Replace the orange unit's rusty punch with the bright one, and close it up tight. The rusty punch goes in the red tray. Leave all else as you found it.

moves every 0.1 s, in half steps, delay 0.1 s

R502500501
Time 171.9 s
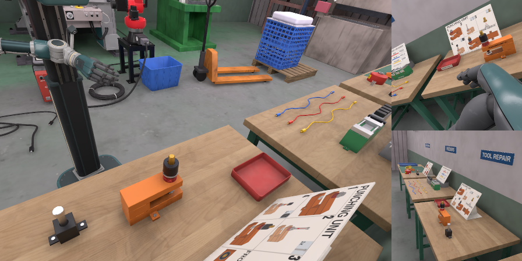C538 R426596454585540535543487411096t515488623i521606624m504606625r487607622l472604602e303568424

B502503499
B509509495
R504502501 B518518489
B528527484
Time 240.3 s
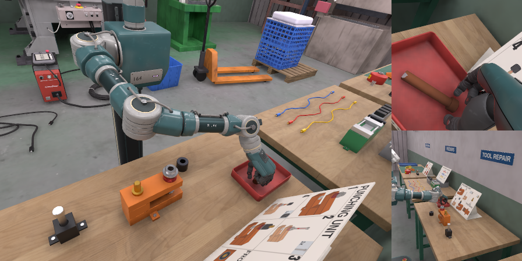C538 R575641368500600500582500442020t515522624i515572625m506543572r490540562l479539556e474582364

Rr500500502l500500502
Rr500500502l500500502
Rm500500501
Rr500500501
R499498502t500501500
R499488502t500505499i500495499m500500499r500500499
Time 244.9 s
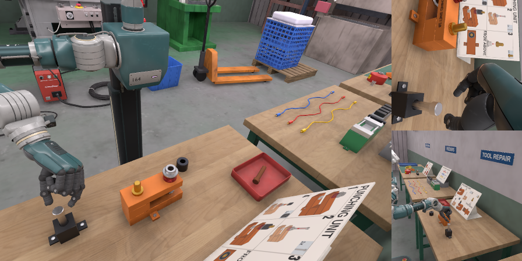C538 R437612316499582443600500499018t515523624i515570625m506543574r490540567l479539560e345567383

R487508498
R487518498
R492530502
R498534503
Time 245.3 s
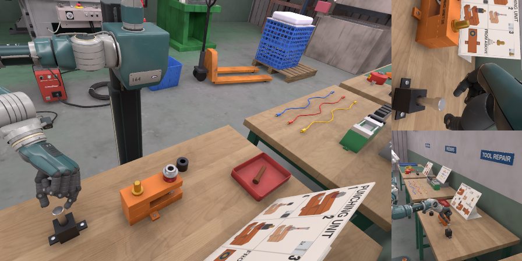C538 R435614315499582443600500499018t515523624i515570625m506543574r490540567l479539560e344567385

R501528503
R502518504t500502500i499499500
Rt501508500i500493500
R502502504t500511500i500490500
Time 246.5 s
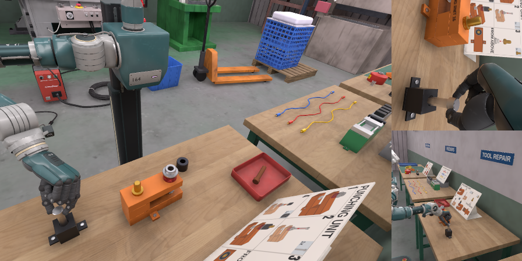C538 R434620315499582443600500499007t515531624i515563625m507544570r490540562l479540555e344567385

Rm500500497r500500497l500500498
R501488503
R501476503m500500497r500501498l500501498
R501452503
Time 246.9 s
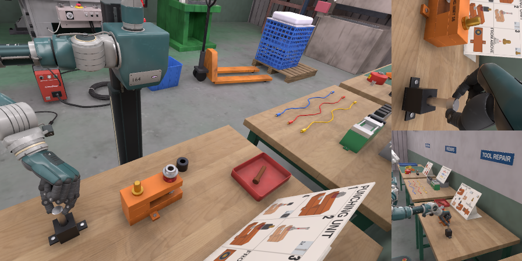C538 R434619315499582443600500499007t516531624i515563625m507544566r490540559l479540553e344567385

R502434504
R505420506500496500500m500501498r499501499l500501499
R512414508500490500500
R519402511500484500500
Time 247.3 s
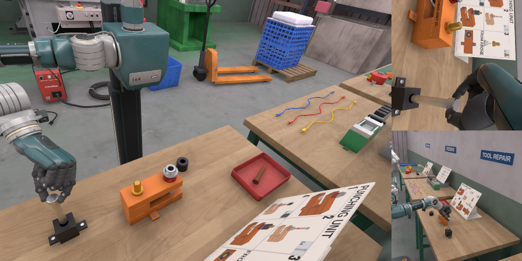C538 R435606316500582443600500501008t516531624i515563625m507544563r490541557l478541551e343567386

R526394515500480500500r500501499
R540396523500476500500
R555408533500474500500
R574434544500474500500
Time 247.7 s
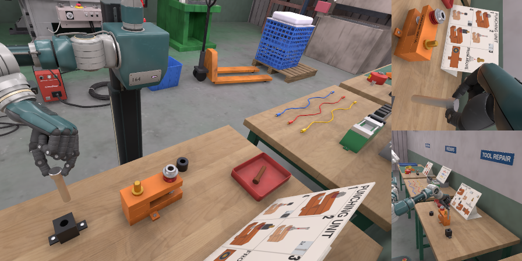C538 R442585319509582444599500516008t516531624i515563625m507545563r490542556l478541551e346566381

R589460551500476500500e543484445
R597482557500476500500
R600494559500478500500
R600500559500478500500e556478451
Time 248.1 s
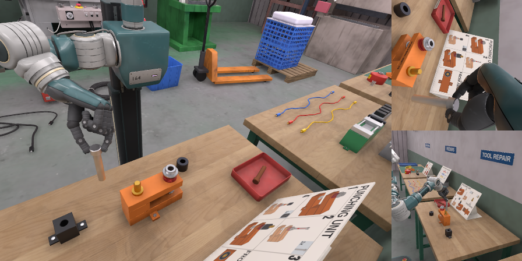C538 R460578329519582446594500533008t516531624i515563625m507545563r490542556l478541551e356564369

R601496557500478500500e562472448
R598494558500478500500e568474450
R598500558501476498500e574484452
R595500556499478497500e575484457
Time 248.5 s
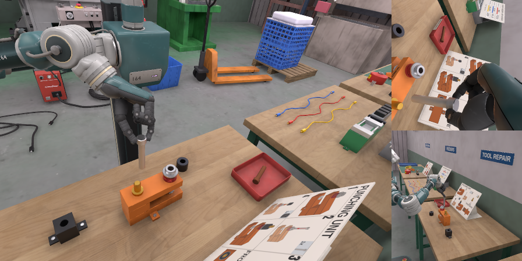C538 R481578341526583450588501548008t516531624i515563625m507545563r490542556l478541551e369559357

R587504550499480497500e574488463
R557518537500486500500e547498477
R525534520t500515496i503485495r500501499e516510491
R503530507e497510501
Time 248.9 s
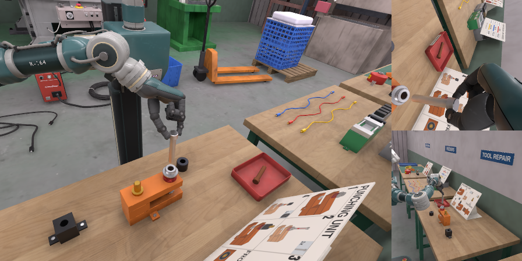C538 R497581349532583454582501558008t516531624i515563625m507545563r490542556l478541551e384556349

R498518503
R501508503
hold
hold
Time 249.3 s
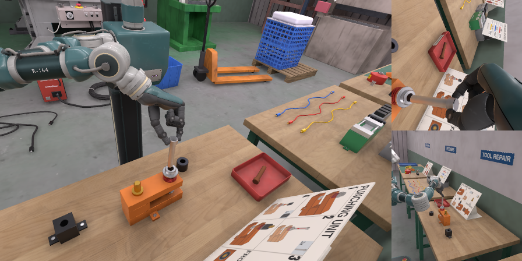C538 R496585349533582454582500558008t515531624i516563625m507545563r490543556l478541551e384558349

hold
hold
R501502506
R500506507
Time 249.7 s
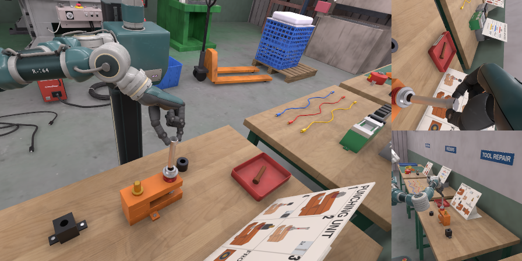C538 R496585349533582454582500558008t515531624i516563625m507545563r490543556l478541551e384558349

R500510507
R499512504
R499512504
R501510503
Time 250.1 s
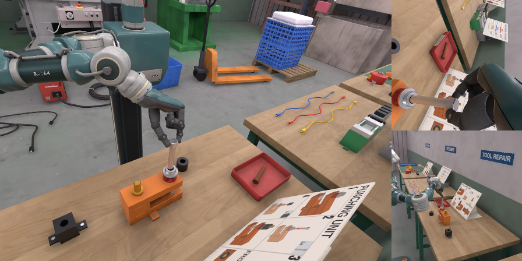C538 R496587349533582454582500558008t515531624i516563625m507545563r490543556l478541551e383559349

R502506504
hold
hold
R499498504
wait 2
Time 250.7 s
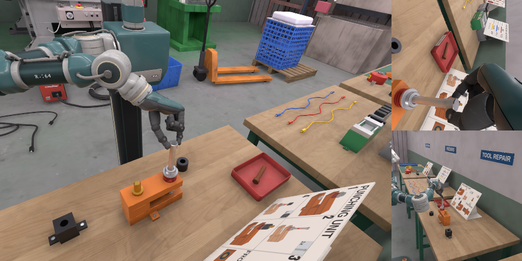C538 R497589349533582454582500558008t515531624i516563625m507545563r490543556l478541551e383559349

R501504503
R501514503
R499530504
R499542504t502515495
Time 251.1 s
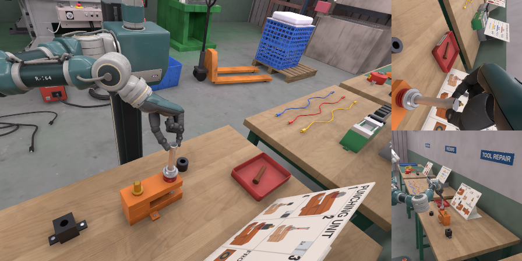C538 R496591349533582454582500558008t515531624i516563625m507545563r490543556l478541551e383560349

R499552504
R502554504
R501554506
R501550506
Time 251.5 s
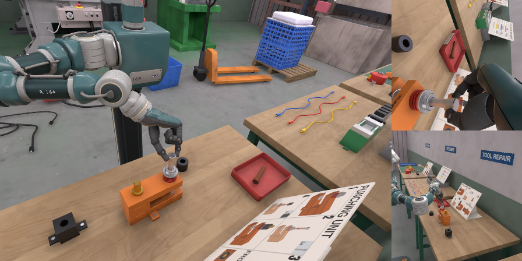C538 R496601349532582454582500558008t516531624i516563625m507545563r490543556l478541551e382564349

R501538506
R501524506t501512497i501489497
R501512506t500504499i500496499
R501504506t500499500i500501500
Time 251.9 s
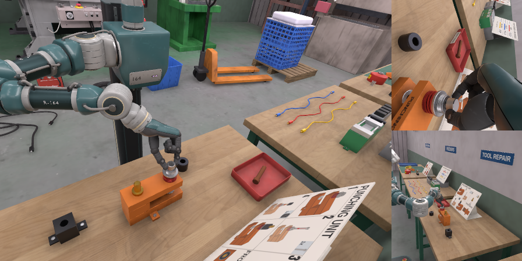C538 R496609349532582453582500558008t515530624i516563625m507545563r490543556l478541551e382567349

Rt500499500i500502500
Rt500499500i500502500
Rt500499500i500503500
Rt500495499i500505500m500500502r500499501l500499501
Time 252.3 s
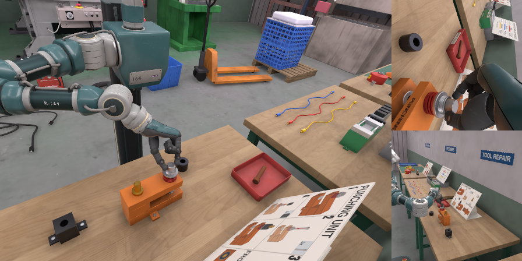C538 R497609350532582454582500558012t515527625i516565625m507545563r490543556l478541551e382567349

Rt500494499i500505500m500499506r500499502l501498503
Rt500496500r500498506l501498505
Ri499502500m500500506r500499504
Rm500500506
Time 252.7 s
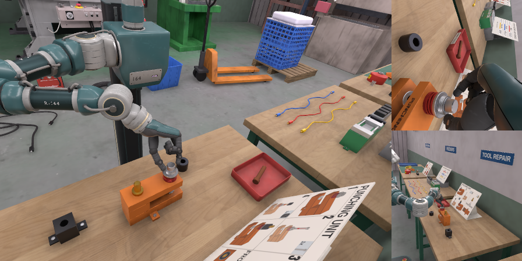C538 R497609350532582454582500558020t515522624i516570625m507544568r490541560l479539555e382567349

R501498503t500502500i499499500r500499505l500500504
R501490503t500505499i500496499
R499478502t500501500i500499500
R494464498t500504500i501496500
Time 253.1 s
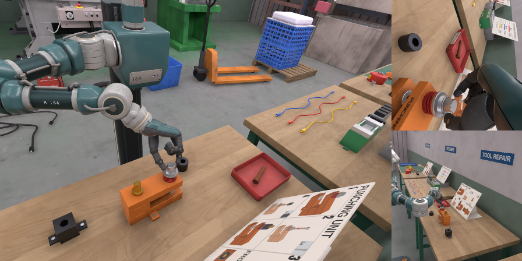C538 R497608349532582454582500558016t515525624i515569625m507543573r490540565l479539559e382567349

R485458490500504500500t500498501i500502501e479480510
R462468471500514500500t500499500i500501500
R441484455500522500500
R427498447500524500500
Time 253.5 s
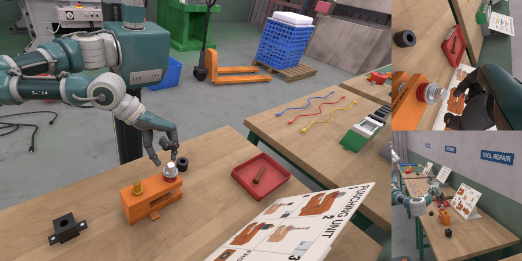C538 R491601345530582452585500553017t515524624i515570625m507544574r490540566l479539559e378564351

R429504449500524500500
R447518461500518500500
R468530476499512502500
R485532490499506502500
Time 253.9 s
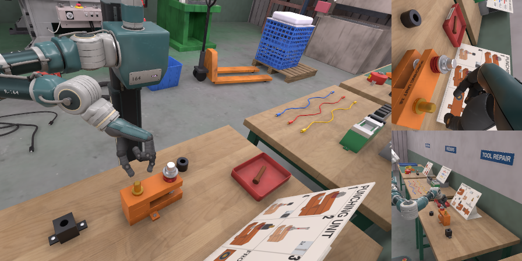C538 R478603335523583448592499540018t515524624i515570625m507544574r490540566l479539559e366565359

R494524498
R498514503
hold
hold
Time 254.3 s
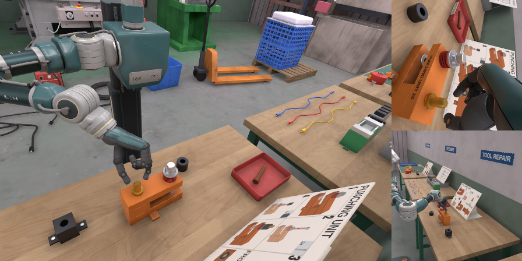C538 R476608334522582448592500538018t515524624i515570625m507544574r490540566l479539559e365567360

R501504503
R502512501
R501522503
R501530503
R499526504
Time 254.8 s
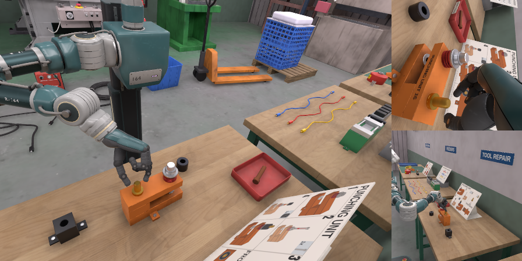C538 R476610334521582448592500538018t515524624i515570625m507544574r490540566l479539559e365567360

R501518503t500502500i500499500
R502510504t500508500i500493500
R502504504t500511500i500489500
R501500503t500505500i500494500
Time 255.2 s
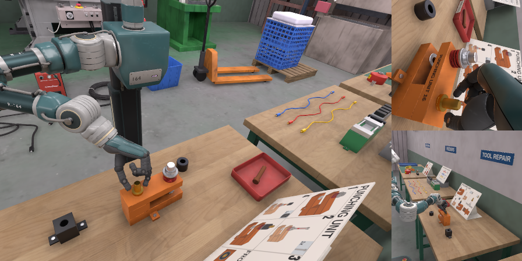C538 R476615334521582448592500538014t515526624i515568625m507544574r490540566l479539559e365568360

Rt500504499i500496499
Rt501508497i502492497m500500497r500501498l500500498
Rt501513496i502488496r500500497l501500497
Rm500500497r500500497
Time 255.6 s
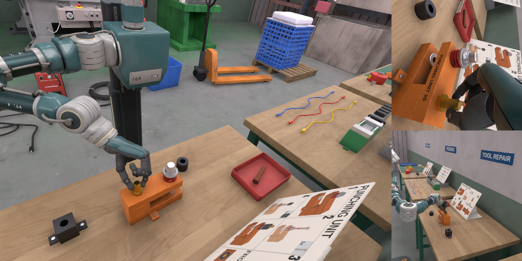C538 R476615334521582448592500538005t515533624i516561625m507544572r490540564l478539558e365568360

Ri502488496m500500497r500500497l501501497
Ri502488496m500500497r500500497
Rm500500497r500500497l500500498
Rt501512496m500500497r500500497l500500498
R502490504
R501478503500498500500m500500497r500501498l500501498
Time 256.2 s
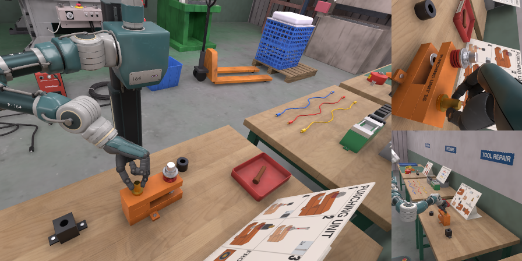C538 R476615334521582448592500538004t515533624i516561625m507544567r490540559l479540554e365568360

R501456503500494500500
R502436504500490500500
R514422512500486500500m500501498r499501499l500501499
R527424524500482500500e522478486
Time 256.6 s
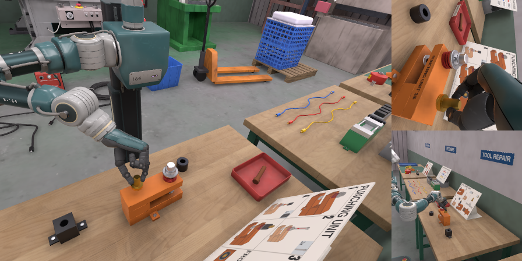C538 R476607334523583449591500542004t515533624i516561625m507544564r491541557l479541552e365567360

R550448540500482500500e538480473
R567476554500482500500r500501499e554486464
R574496558500484500500e562492463
R564502551500488500500
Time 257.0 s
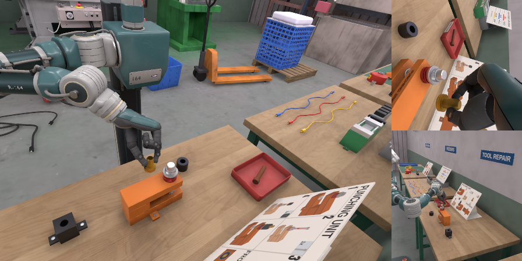C538 R486596341530583452585500553005t515533623i516561625m507545563r490542557l478542551e372563355

R544508538500492500500
R525510524
R511508512
hold
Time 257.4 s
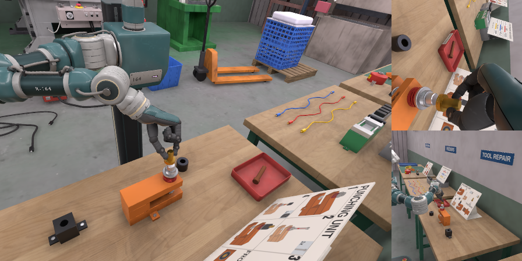C538 R496598349532583454581500558005t515533623i516561625m507545563r490542556l478542551e382562350

hold
hold
R502502501
R502506501
R503512502
